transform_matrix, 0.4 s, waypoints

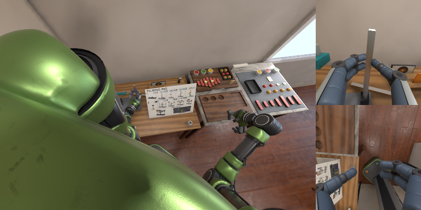R 524 -218 320, 5 -6 -100, -58 -81 2, 46, tips 0 -32 129, 12 31 131, -12 31 131. L 414 521 167, 78 63 0, 63 -78 0, 8, tips 0 14 145, 12 -12 146, -12 -12 146. Base. Camera 83 37 1029, 35 25 -90, 58 -81 0
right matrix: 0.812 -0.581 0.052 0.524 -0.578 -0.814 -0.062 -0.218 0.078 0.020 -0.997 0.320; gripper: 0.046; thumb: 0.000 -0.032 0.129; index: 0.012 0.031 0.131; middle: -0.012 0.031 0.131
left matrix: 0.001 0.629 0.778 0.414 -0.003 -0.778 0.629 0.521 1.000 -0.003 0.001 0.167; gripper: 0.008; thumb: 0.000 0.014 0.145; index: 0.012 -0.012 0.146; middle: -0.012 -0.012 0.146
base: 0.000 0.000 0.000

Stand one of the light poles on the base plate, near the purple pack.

right matrix: 0.812 -0.581 0.053 0.524 -0.578 -0.814 -0.061 -0.218 0.078 0.019 -0.997 0.320; thumb: 0.000 -0.033 0.129; index: 0.012 0.031 0.130; middle: -0.012 0.030 0.130
left matrix: 0.001 0.629 0.778 0.414 -0.003 -0.778 0.629 0.520 1.000 -0.002 0.001 0.141; gripper: 0.000; thumb: 0.000 -0.007 0.135; index: 0.012 0.009 0.135; middle: -0.012 0.009 0.136
